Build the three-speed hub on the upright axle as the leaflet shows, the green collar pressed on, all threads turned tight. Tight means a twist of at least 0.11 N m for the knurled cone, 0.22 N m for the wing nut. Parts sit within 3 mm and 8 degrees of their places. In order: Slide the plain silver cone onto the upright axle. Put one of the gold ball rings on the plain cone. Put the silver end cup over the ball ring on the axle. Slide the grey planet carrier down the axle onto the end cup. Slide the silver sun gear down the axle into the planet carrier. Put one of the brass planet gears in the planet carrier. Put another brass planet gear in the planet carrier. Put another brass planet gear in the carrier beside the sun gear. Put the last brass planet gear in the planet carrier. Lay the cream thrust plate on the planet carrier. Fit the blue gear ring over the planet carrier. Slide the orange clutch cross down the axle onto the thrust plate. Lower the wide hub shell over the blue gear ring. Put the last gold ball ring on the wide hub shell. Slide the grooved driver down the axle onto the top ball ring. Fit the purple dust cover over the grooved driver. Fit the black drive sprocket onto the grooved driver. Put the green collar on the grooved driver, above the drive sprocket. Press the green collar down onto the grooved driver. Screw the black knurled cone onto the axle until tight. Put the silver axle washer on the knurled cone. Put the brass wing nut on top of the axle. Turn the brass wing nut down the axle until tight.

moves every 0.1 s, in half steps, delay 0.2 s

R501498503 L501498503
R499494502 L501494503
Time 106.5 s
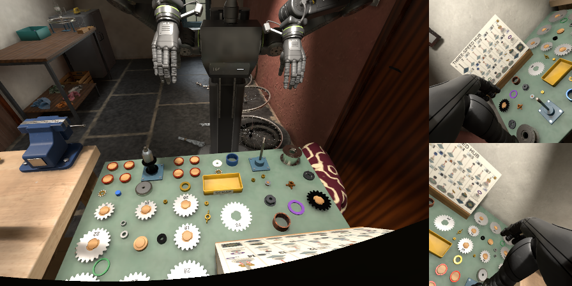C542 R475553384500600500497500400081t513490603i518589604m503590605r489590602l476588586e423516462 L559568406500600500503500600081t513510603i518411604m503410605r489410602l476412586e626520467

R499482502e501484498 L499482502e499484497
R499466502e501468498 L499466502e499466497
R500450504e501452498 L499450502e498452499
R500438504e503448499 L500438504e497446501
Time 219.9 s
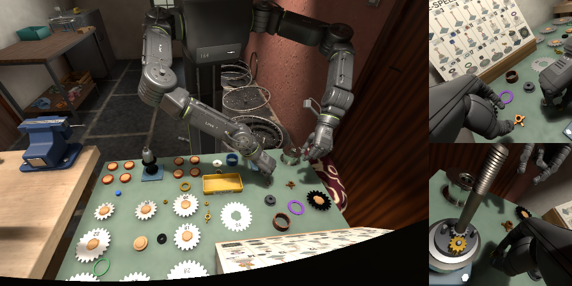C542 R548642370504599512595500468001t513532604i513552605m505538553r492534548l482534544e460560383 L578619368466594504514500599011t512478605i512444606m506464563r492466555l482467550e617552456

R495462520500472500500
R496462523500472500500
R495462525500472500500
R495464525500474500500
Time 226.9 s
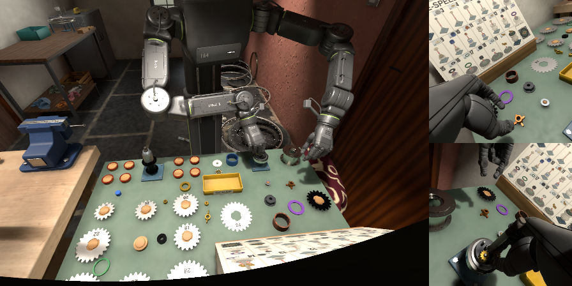C542 R543632387512599505537500407001t512532604i513552605m505538553r491536548l482535543e454585394 L578619368466594504514500599011t512478605i512444606m506464563r492466555l482467550e616552456

Rt501500500i500501500
Rt501499500
Rt500498500i500501500
Rt500498500i500502500
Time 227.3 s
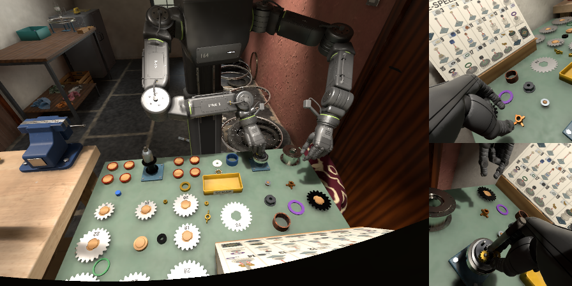C542 R543632387512599505537500407002t512531605i513553605m505538553r491536548l482535543e454585394 L578619368466594504514500599011t512478605i512444606m506464563r492466555l482467550e616552456

Rt500497500i500503500
Rt500495500m500500501r500499501l500500501
Rt500495500i499501500m500500502r500498503l500499503
Ri500499500m500498506r500499502
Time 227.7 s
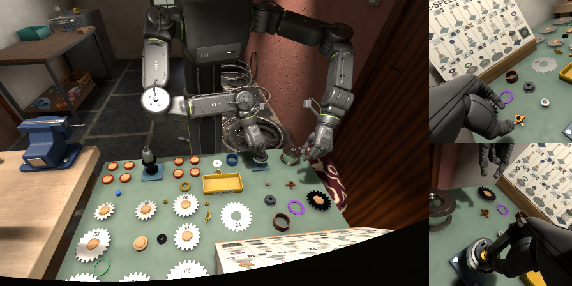C542 R543632387512599505537500407005t512529605i513555605m505538553r491536548l482535543e454585394 L578619368466594504514500599011t512478605i512444606m506464563r492466555l482467550e616552456

Ri500499500m500499506r500499506l501498504
R496494500l501499503e501490494
R494484499t501499500m500501503l501499503e499480486
R481476493m500500502e488466477
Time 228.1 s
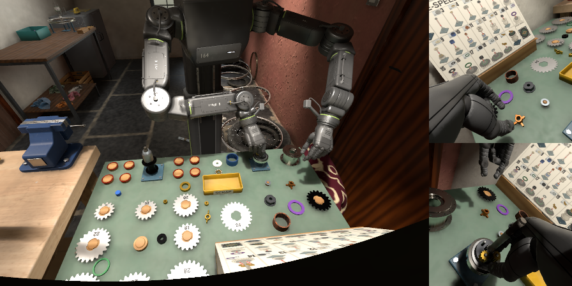C542 R543632387512599505537500407010t512524604i513556605m505536559r491534552l482533547e454584394 L578619368466594504514500599011t512478605i512444606m506464563r492466555l482467550e616552456

R461472484r500500501l500500501e469448466
R435470472500496500500m500500501l500500501e441438466
R413470463500490500500e411440474
R398472457500484500500m500500501e389444489
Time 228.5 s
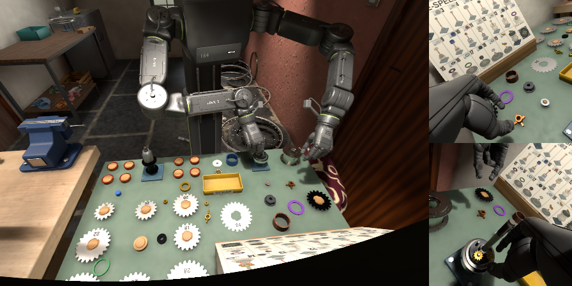C542 R540629385512599504537500407010t513523605i513556605m505537561r491534555l482533549e451579391 L578619368466594504514500599011t512478605i512444606m506464563r492466555l482467550e616552456

R391474453500482500500e379448501
R389474452500482500500e378454515
R389476452500482500500
R391476453500482500500
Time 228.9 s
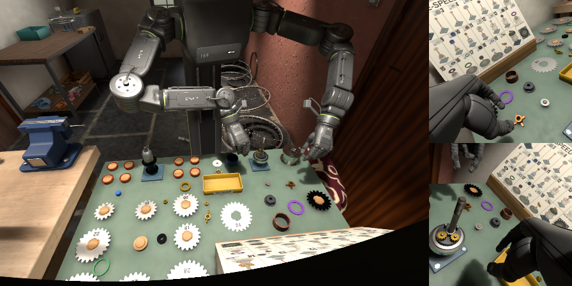C542 R524624378512599505544499410010t513523605i513555605m505537562r491534555l482533550e434569388 L578619368466594504514500599011t512478605i512444606m506464563r492466555l482467550e616552456

R393476454500482500500
R403480460500484500500
R422484467500488500500
R446488478499492502500
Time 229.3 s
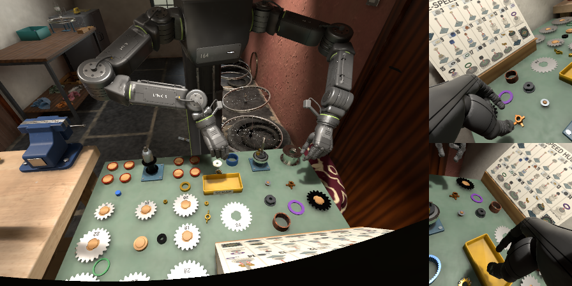C542 R505620370511599506554499416010t513523605i513555605m505537562r491534555l482533550e413561394 L578619368466594504514500599011t512478605i512444606m506464563r492466555l482467550e616552456

R472494488
hold
hold
hold
